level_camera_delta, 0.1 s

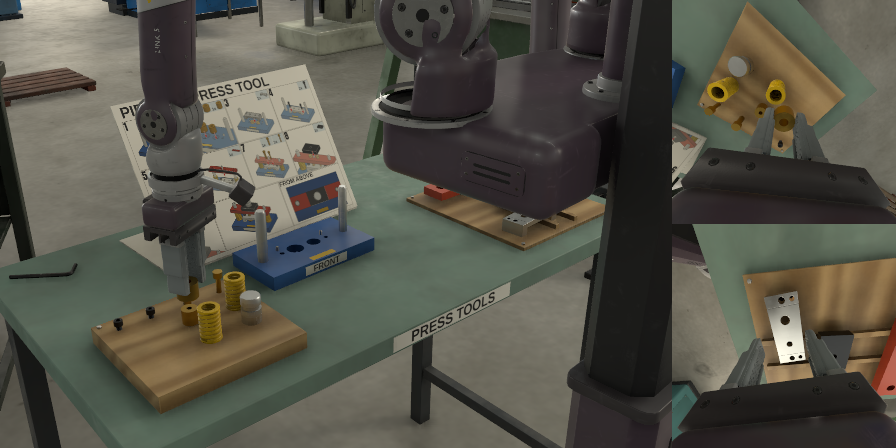R 357 555 1315, 0 100 0, -69 -1 72, 58. L -208 495 912, 0 100 -1, -40 -1 -92, 29. Base. Camera 594, -1 42 91, 100 2 0

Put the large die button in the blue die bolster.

R500500501 L543493533500484499471 B500500500
